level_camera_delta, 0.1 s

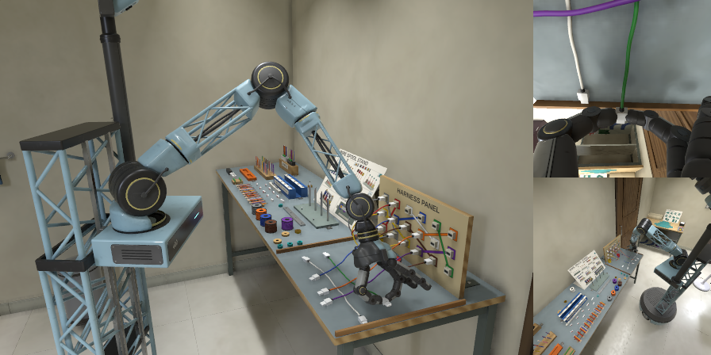R 311 671 960, 19 90 -38, 94 -6 33, 11, tips 0 -20 156, 30 125 157, 0 15 160, -30 126 156. Base. Camera 719, -1 29 96, 100 4 0

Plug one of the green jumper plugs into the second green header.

R506495482500500500489t500511495i500501499m500482489r500500500 B500500500
